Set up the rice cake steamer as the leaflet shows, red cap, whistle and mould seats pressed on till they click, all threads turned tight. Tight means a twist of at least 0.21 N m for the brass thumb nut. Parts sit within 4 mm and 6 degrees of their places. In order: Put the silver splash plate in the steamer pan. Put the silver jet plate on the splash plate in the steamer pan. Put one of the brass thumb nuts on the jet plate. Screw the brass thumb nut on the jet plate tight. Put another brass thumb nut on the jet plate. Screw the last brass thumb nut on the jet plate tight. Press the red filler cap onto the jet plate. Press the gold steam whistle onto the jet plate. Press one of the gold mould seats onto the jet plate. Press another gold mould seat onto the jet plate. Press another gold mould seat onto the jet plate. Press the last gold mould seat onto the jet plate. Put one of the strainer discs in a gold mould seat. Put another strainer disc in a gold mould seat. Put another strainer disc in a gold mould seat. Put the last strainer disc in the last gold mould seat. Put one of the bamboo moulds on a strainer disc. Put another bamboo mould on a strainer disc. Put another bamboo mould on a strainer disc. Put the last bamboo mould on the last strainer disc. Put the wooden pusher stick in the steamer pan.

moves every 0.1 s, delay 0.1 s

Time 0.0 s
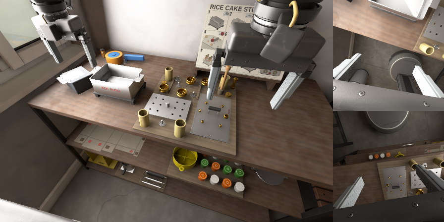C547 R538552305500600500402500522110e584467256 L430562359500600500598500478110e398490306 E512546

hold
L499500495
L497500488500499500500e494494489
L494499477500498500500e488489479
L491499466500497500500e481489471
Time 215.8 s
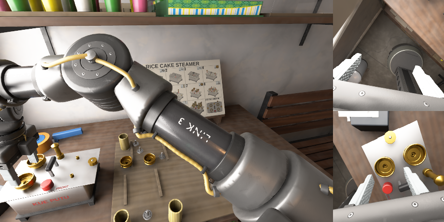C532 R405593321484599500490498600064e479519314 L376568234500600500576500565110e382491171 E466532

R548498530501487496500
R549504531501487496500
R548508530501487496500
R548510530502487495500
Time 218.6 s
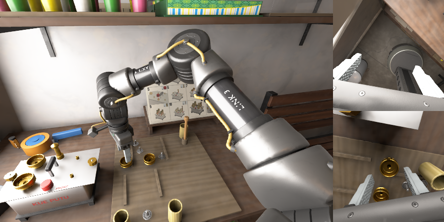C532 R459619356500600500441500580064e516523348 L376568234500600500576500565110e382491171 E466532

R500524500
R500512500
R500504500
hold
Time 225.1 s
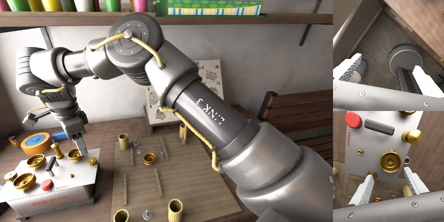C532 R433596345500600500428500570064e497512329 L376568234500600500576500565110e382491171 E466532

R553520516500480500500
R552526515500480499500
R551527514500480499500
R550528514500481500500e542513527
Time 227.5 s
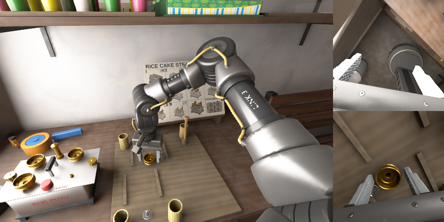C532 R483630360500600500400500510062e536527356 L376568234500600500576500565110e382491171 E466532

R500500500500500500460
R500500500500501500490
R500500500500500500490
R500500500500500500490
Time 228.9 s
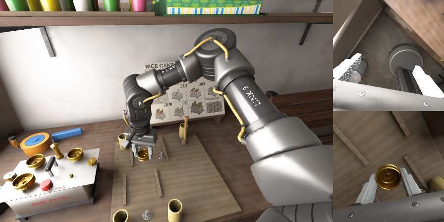C532 R476619356500600500402500520048e532522353 L376568234500600500576500565110e382491171 E466532

R461467475500516500500
R462467475500516500500
R462467475500516500500
R461468475500516500500e469484476
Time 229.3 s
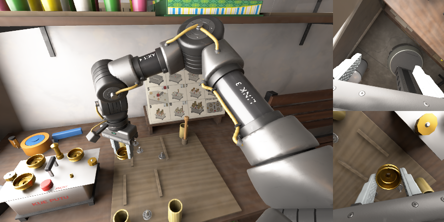C532 R459604344501600500410501544048e517514344 L376568234500600500576500565110e382491171 E466532

R460472475500517500500e466487474
R457477474500518500500e464492473
R456486472500518500500
R455494471500518501500
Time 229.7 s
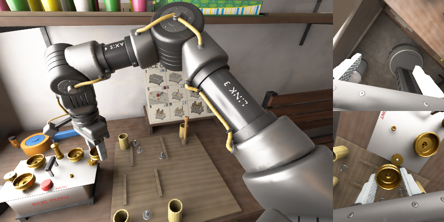C532 R444595335501600499422501563048e507510335 L376568234500600500576500565110e382491171 E466532

R461501475500516501500
R467505480500513500500
R480511488501509500500
R491514494
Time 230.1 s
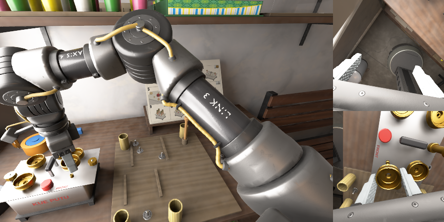C532 R429596325501600499437501578048e491514325 L376568234500600500576500565110e382491171 E466532

R498510498500501501500
hold
hold
hold
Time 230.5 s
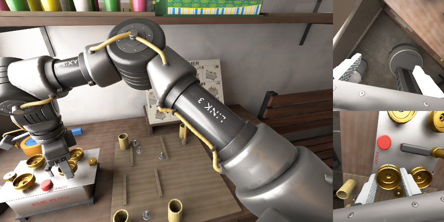C532 R427599324500600500439500579048e489517324 L376568234500600500576500565110e382491171 E466532

R500499500
R500500500
R501502500
R501504499
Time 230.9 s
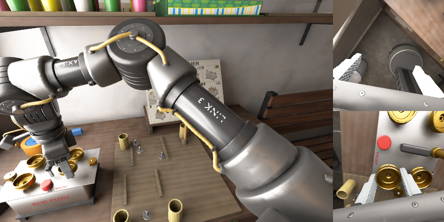C532 R427599324500600500439500579048e489517324 L376568234500600500576500565110e382491171 E466532

R500505499
R500506499
R500507500
R501506500
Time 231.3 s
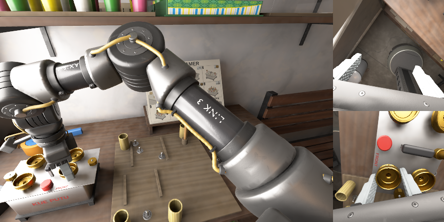C532 R427602324500600500439500579048e488518325 L376568234500600500576500565110e382491171 E466532

hold
R500500500
hold
hold
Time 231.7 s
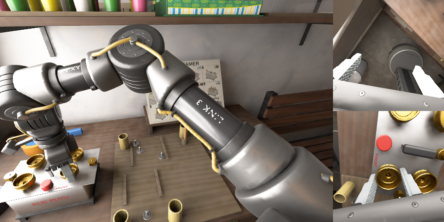C532 R427603324500600500439500579048e488519326 L376568234500600500576500565110e382491171 E466532

R501504500
R501509500
R500511500
R500513500
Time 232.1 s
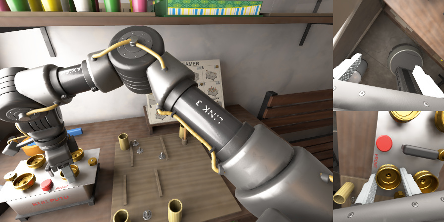C532 R427604324500600500439500579048e488520327 L376568234500600500576500565110e381491171 E466532

hold
hold
R501502500
R501493500
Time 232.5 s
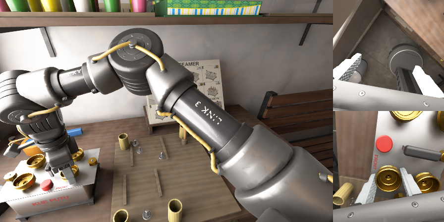C532 R427605324500600500438500578048e488521327 L376568234500600500576500565110e381491171 E466532

R501491500
hold
hold
hold
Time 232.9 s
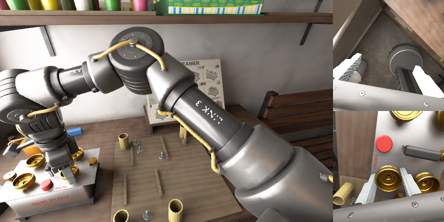C532 R427604324500600500439500579048e489520326 L376568234500600500576500565110e382491171 E466532

hold
R500501500
hold
R500496500
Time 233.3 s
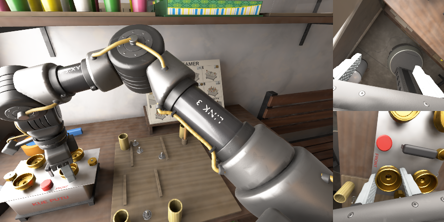C532 R427603324500600500439500579048e488519326 L376568234500600500576500565110e382491171 E466532

R501492500
R501492500
R500497500
R500502500
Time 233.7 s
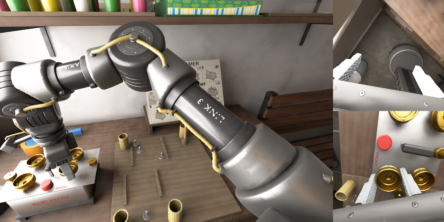C532 R427601324500600500439500579048e488518325 L376568234500600500576500565110e382491171 E466532

R500506500
R500509500
R500512499
R501513500
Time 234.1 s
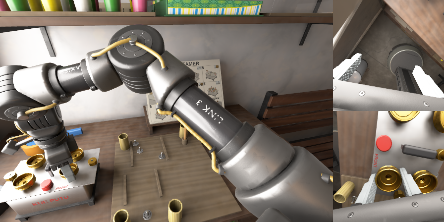C532 R427605324500600500439500579048e488520326 L376568234500600500576500565110e382491171 E466532

R501512500
R501510500
R501509500
R501501500
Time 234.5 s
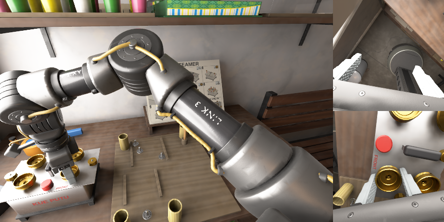C532 R427606324500600500439500579048e487521327 L376568234500600500576500565110e381491172 E466532

R501493500
R501491500
hold
hold
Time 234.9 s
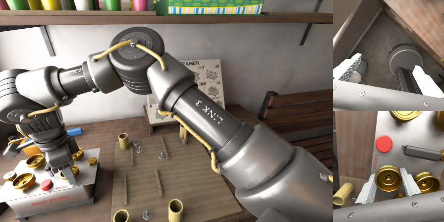C532 R428605323500600500438500579048e489520326 L376568234500600499576500565110e382491171 E466532

hold
hold
hold
hold
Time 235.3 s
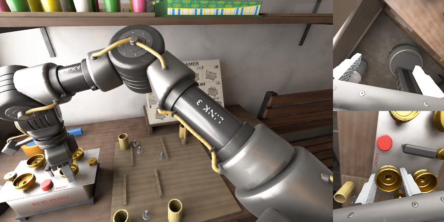C532 R427603324500600500439500579048e488519326 L376568234500600500576500565110e382491171 E466532

R500502500
hold
hold
hold
R500496500
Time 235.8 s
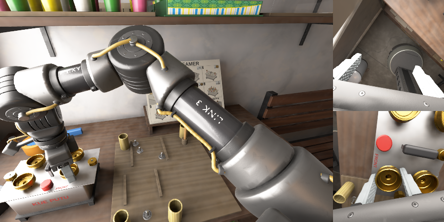C532 R427604324500600500439500579048e488519326 L376568234500600500576500565110e382491171 E466532

R500492500
R500493500
hold
R501502500
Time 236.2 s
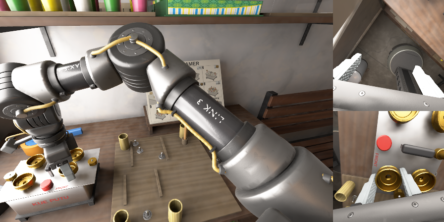C532 R427602324500600500439500579048e488518325 L376568234500600500576500565110e382491171 E466532

R500505500
R500506500
R500505500500500500512
hold
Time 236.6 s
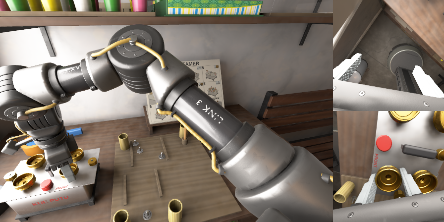C532 R427604324500600500439500579048e488520326 L376568234500600500576500565110e382491171 E466532

hold
hold
R501499500
R501494500
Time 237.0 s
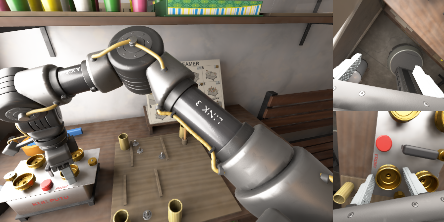C532 R427604324500600500439500579060e488520326 L376568234500600500576500565110e382491171 E466532

R500487500
R500483500
R500484499
R500490499
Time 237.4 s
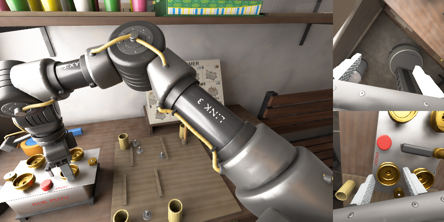C532 R427599324500600500439500579060e489516324 L376568234500600500576500565110e382491171 E466532

hold
hold
R500500501500500500460
R500500500501500500460
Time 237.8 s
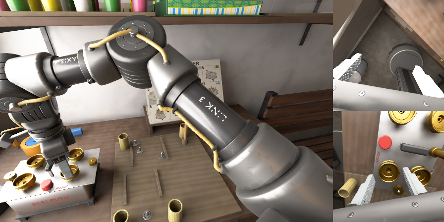C532 R427597324500600500439500579054e489516324 L376568234500600500576500565110e382491171 E466532

R501500500501500500460
R501500500500500500460
hold
hold
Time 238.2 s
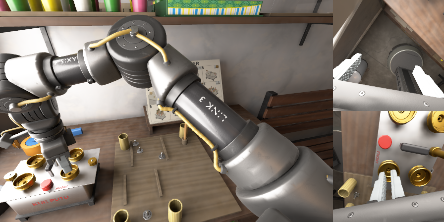C532 R427597324500600500439500579000e489516324 L376568234500600500576500565110e382491171 E466532

R500501500
R500506500
R500511500
R500514500
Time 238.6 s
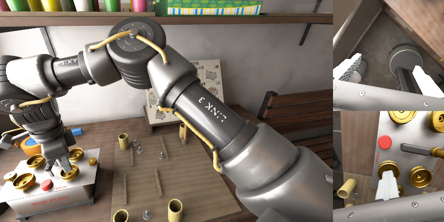C532 R427600324500600500439500579000e489517325 L376568234500600500576500565110e382491171 E466532

R500515500
R500514500
R501512500
R501514500
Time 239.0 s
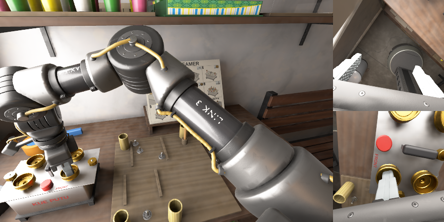C532 R427604324500600500439500579000e488519326 L376568234500600500576500565110e382491171 E466532

R501517500
R501518500
R501517500
R501512500
R501506500
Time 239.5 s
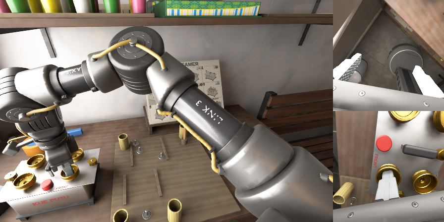C532 R427604325499600501439499579000e488520327 L376568234500600500576500565110e381491172 E466532

R501497500
R501489500
R500482500
R500482499500500500540
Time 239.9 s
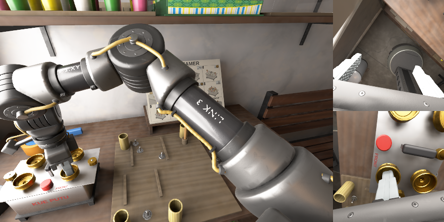C532 R427601324500600500439500579000e489517325 L376568234500600500576500565110e382491171 E466532

R500489499500500500540
R500497500500500500540
R500500501500500500540
R500500501500500500540
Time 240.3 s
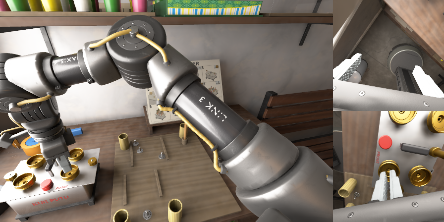C532 R427597324500600500439500579022e489516324 L376568234500600500576500565110e382491171 E466532

R500500500500500500531
hold
hold
R500501500
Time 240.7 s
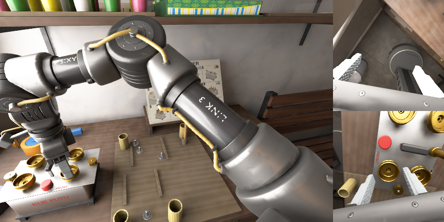C532 R427597324500600500439500579060e489516324 L376568234500600500576500565110e382491171 E466532

R501507500
R501513500
R501517500
R500517500
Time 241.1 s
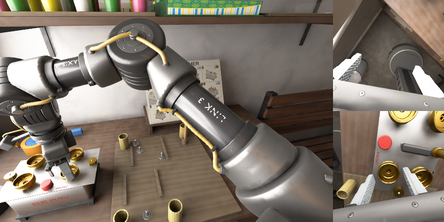C532 R427600324500600500439500579060e488517325 L376568234500600500576500565110e382491171 E466532

R500511500
hold
R500500500
R500500500500500500460
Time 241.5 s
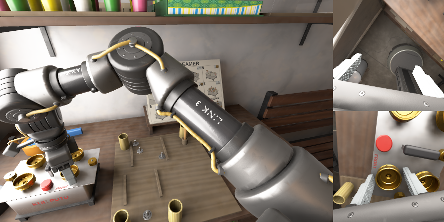C532 R427605324500600500439500579060e488520326 L376568234500600500576500565110e382491171 E466532

R500500500500500500460
R500500500500500500460
R500500500500500500460
R500500500500500500490
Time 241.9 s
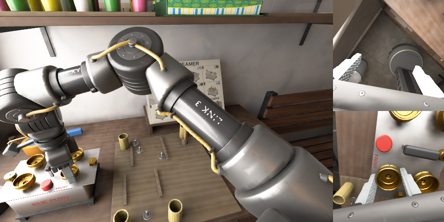C532 R427605324500600500439500579048e488520326 L376568234500600500576500565110e382491171 E466532

R500500500500500500490
R500499500500500500490
R500498500
R500497500
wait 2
R501498500500500500512
hold
R501492500
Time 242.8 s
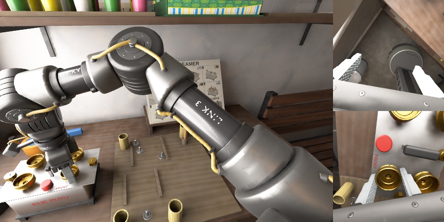C532 R427604324500600500439500579056e488520326 L376568234500600500576500565110e382491171 E466532

R501485501500501501500
R504479505500502501500
R510479511500504502466e516483504
R519485522500508504500e528486517
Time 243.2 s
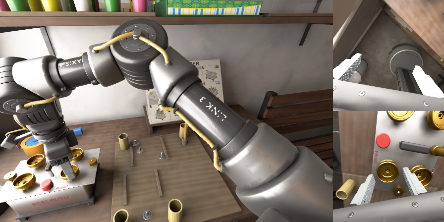C532 R428598325499600500440499580060e490517326 L376568234500600500576500565110e382491171 E466532

R527494532499511505500
R532503538499513506500
R533508540498514507500
R533511540498515507500
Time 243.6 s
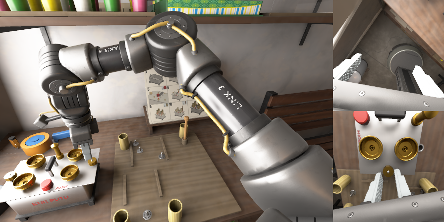C532 R439596338492600500454496589026e503514336 L376568234500600500576500565110e382491171 E466532

R533513539498514507500
R533516539498514507500
R533516539498514507500
R533517539497514506500
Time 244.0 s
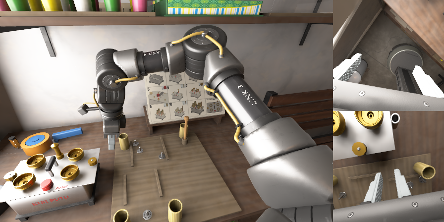C532 R454603356480598500476495597026e528522352 L376568234500600500576500565110e382491171 E466532

R532516539497514506500
R531517537497513506500
R528517534497512506500
R522515525498509505500e528513506
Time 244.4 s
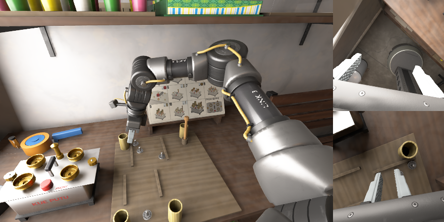C532 R465609370473596500492498600026e541528357 L376568234500600500576500565110e382491171 E466532

R513512516499505503500
R506507506
R501502501500501500500
hold
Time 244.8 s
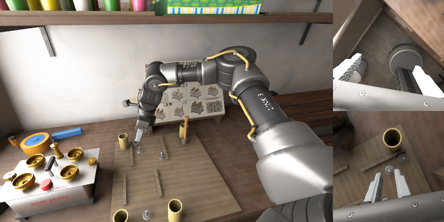C532 R470613376469595500499500600026e549532359 L376568234500600500576500565110e382491171 E466532

R500500500
hold
hold
R500499500
R500498500
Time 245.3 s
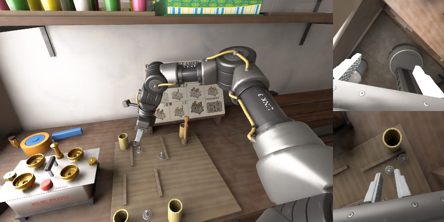C532 R470613376470595500499500600026e549532359 L376568234500600500576500565110e382491171 E466532

hold
hold
hold
R500508499
